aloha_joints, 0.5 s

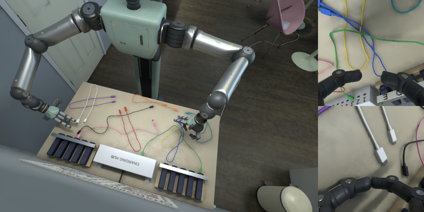R joints 70 54 -92 62 -62 37 28, 560 -337 21, 0 63 -77, 32 73 60, 0, tips 0 -8 128, 23 91 138, 0 6 130, -23 90 138. L joints 103 85 -109 111 -70 2 -13, 464 439 138, 20 -15 -97, 63 78 1, 25, tips 0 23 129, 23 -103 129, 0 -20 131, -23 -103 129. Torso joints 769. Base. Camera 768 305 966, -46 -8 -89, -26 96 5
[1.802, 1.475, -1.899, 1.932, -1.221, 0.037, -0.229, 0.20, 0.000, 0.023, 0.129, 0.023, -0.103, 0.129, 0.000, -0.020, 0.131, -0.023, -0.103, 0.129, 1.219, 0.938, -1.599, 1.080, -1.086, 0.641, 0.496, 0.00, 0.000, -0.008, 0.128, 0.023, 0.091, 0.138, 0.000, 0.006, 0.130, -0.023, 0.090, 0.138, 0.769, 0.000, 0.000, 0.000]

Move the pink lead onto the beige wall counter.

[1.801, 1.474, -1.899, 1.930, -1.221, 0.038, -0.230, 0.20, 0.000, 0.022, 0.129, 0.023, -0.103, 0.129, 0.000, -0.020, 0.131, -0.023, -0.103, 0.128, 1.323, 0.966, -1.594, 1.439, -1.100, 0.216, 0.786, 0.24, 0.000, -0.025, 0.129, 0.023, 0.101, 0.131, 0.000, 0.023, 0.131, -0.023, 0.102, 0.129, 0.769, 0.000, 0.000, 0.000]
